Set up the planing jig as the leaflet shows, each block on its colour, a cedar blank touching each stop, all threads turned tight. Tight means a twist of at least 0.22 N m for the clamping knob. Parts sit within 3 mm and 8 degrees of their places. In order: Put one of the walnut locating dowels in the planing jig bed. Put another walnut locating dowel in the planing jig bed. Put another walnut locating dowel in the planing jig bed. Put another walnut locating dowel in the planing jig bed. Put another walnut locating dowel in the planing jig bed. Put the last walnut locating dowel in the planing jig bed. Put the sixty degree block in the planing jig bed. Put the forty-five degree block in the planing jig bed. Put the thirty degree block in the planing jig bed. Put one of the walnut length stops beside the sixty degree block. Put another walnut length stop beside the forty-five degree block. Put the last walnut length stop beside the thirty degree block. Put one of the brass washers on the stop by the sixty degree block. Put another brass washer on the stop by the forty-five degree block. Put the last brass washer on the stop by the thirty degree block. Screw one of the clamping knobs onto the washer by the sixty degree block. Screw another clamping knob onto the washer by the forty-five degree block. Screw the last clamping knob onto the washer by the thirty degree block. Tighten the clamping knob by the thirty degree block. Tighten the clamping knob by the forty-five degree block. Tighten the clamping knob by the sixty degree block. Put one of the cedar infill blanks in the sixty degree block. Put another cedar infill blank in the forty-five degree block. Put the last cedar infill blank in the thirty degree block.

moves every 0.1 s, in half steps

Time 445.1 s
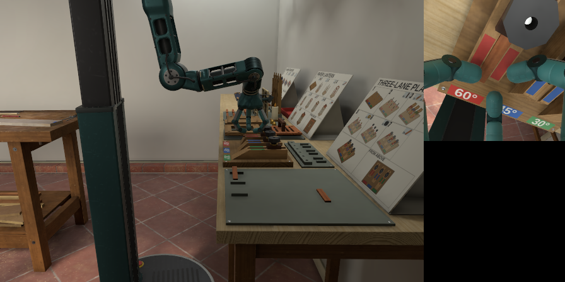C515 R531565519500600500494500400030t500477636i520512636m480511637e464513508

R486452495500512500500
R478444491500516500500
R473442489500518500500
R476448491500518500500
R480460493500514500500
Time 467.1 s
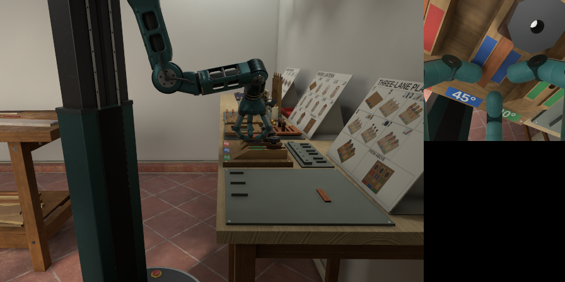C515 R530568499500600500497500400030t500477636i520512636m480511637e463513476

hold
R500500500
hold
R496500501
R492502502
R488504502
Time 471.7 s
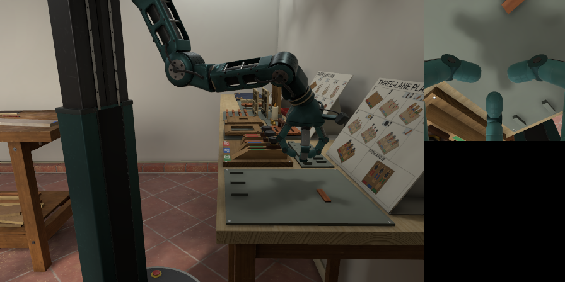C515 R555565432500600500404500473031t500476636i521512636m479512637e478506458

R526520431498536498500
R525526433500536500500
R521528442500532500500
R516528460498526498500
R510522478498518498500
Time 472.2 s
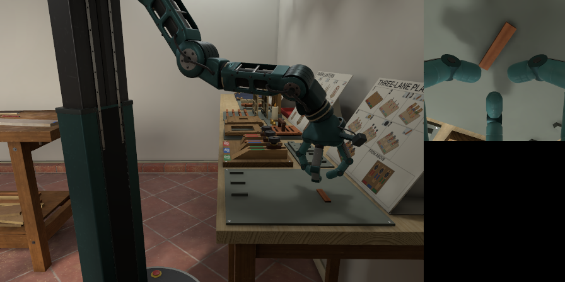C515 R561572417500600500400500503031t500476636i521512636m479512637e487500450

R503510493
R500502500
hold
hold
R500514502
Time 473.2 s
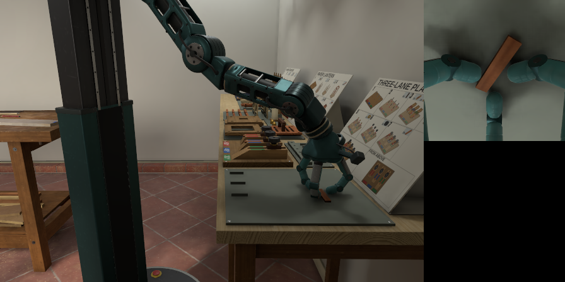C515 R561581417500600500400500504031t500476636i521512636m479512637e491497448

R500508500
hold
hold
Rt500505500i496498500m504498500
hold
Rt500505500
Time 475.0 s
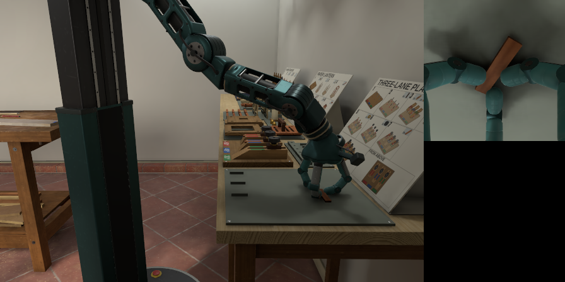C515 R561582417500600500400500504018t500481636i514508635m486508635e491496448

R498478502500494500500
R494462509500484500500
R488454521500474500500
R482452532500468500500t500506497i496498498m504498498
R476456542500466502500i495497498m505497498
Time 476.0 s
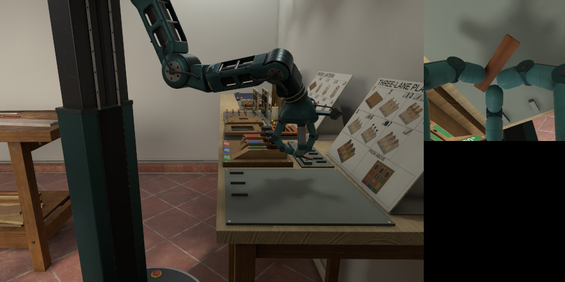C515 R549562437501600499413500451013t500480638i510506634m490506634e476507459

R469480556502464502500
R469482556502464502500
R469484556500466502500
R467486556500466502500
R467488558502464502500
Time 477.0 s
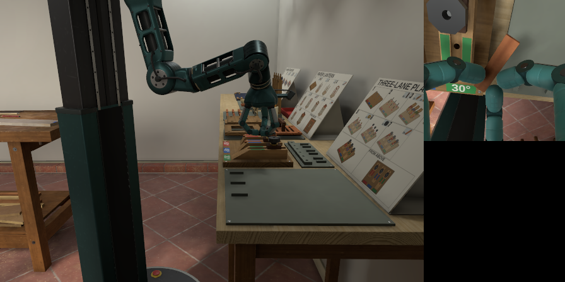C515 R531557468501600500463500407013t500480638i510506634m490506634e463513469

R468518554500464502500
R472530549500464500500
R476540542500466500500
R485542528502472502500
R494538511502478502500
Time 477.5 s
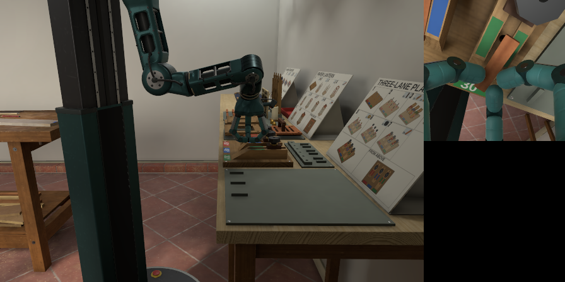C515 R525566479500600500493500400013t500480638i510506634m490506634e458513472

R498522502500488500500
R500506500
R500500500
hold
hold
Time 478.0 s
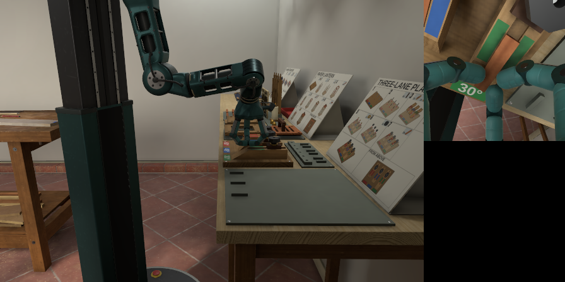C515 R524568479500600500496500400013t500480638i510506634m490506634e459513472

R504502499
R507504496
R507506496
R506508499
R504508501
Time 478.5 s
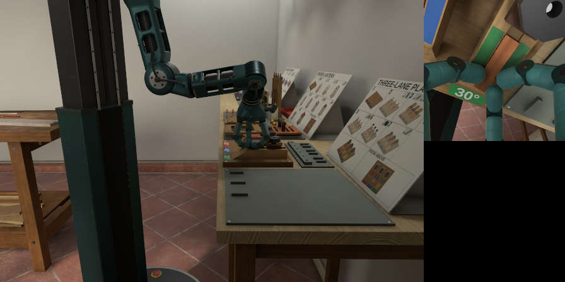C515 R526570479500600500496500400013t500480638i510506634m490506634e460513472

R504508501
R508504498
R510502500
R510502500
R506500501
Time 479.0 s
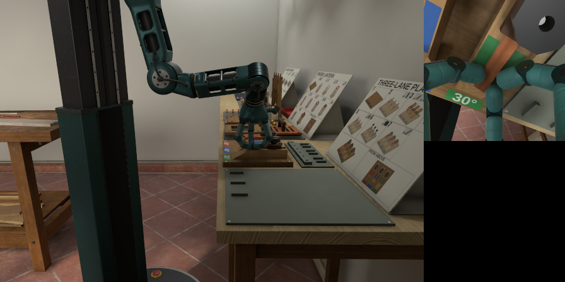C515 R528570478500600500496500400013t500480638i510506634m490506634e462513472

R506502501
hold
R506500501
hold
hold
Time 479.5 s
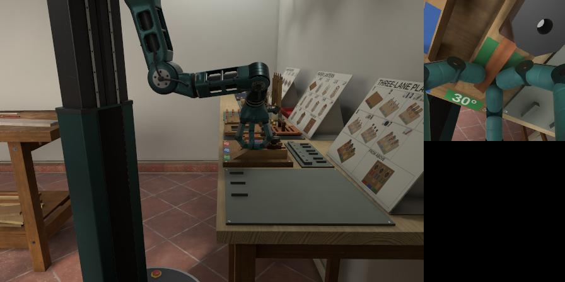C515 R528570478500600500496500400012t500480638i510506633m490506634e463513472

hold
Rt500507495
Rt500505496i501501500m499501500
Rt500500498i506504502m494504502
Rt500497499i510506503m490506503
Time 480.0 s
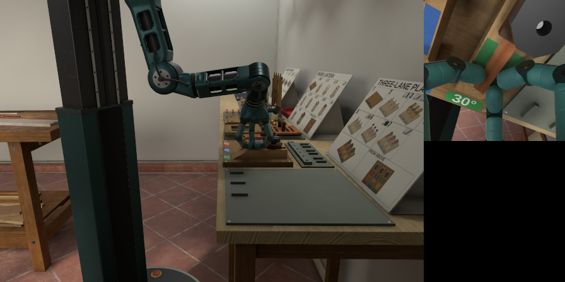C515 R529570479500600500496500400016t500481637i512507634m488507634e463513472

Ri510506503m490506503
Rt500497500m494503502
Ri502501501
hold
hold
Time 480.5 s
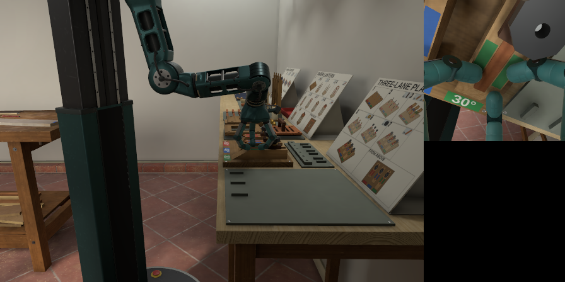C515 R529570479500600500496500400029t500477636i520511636m480511637e463513472

hold
hold
R500500498
R499500496
R499500494
R499498494
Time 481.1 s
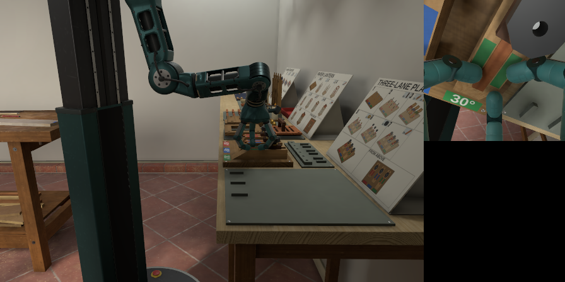C515 R529570478500600500496500400029t500477636i520511636m480511637e463513471

R500494498
R500490500
R500490500
R500490500
R500492500
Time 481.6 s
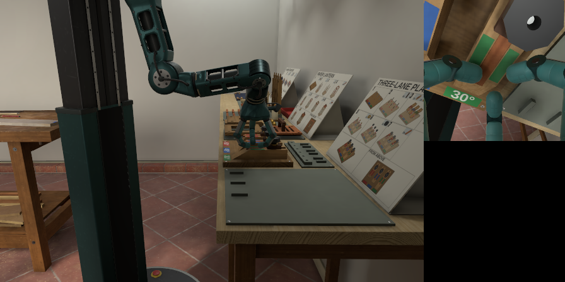C515 R529568478500600500496500400029t500477636i520511636m480511637e463513471

hold
hold
hold
R500484490500510500500
R497466476500522500500
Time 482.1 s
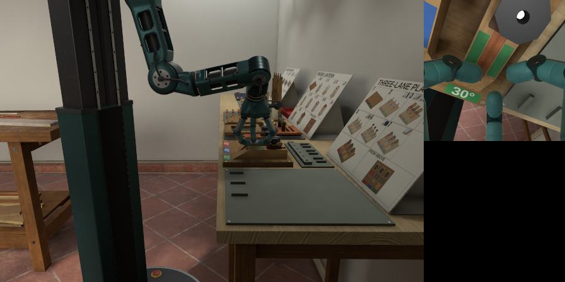C515 R529565476500600500491500400029t500477636i520511636m480511637e463513471

R494460462500530500500
R494462452500534500500
R493464446500536500500
R492464444500536500500
R494466444500536500500
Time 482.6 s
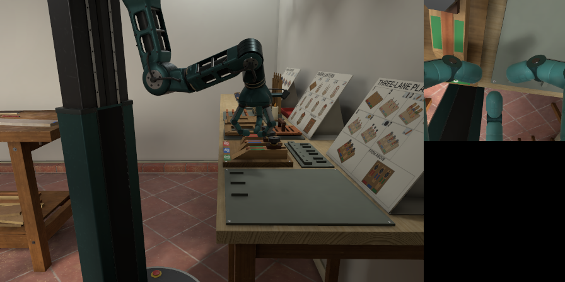C515 R527555462500600500459501409029t500477636i520511636m480511637e460513469

R494468444500536500500
R494468442498536500500
R494468444498536500500
R494472452500530500500
R496480462500524502500
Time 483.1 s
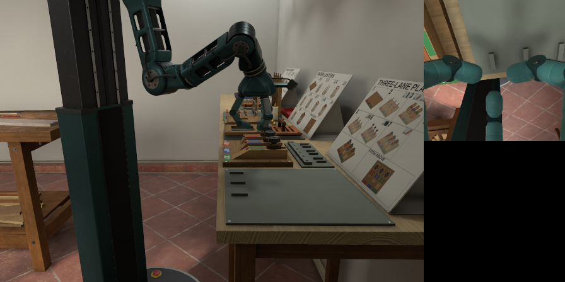C515 R526546448501600501432501426029t500477636i520511636m480511637e460513466

R498490480498514502500
R499496494498504500500
R500500500
hold
hold
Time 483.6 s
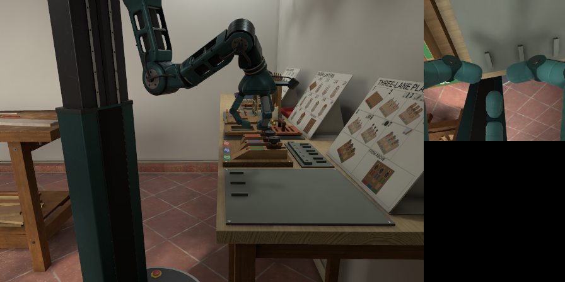C515 R525546446500600500429500429029t500477636i520511636m480511637e461513465

hold
hold
hold
hold
hold
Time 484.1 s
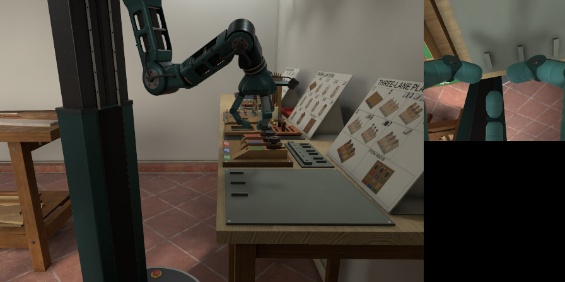C515 R526546446500600500430500429029t500477636i520511636m480511637e461513465

hold
hold
hold
hold
hold
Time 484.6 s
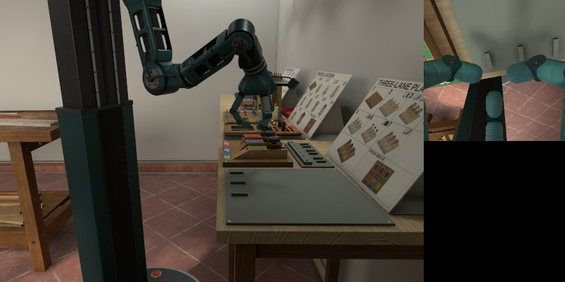C515 R525546446500600500430500429029t500477636i520511636m480511637e461513465

done
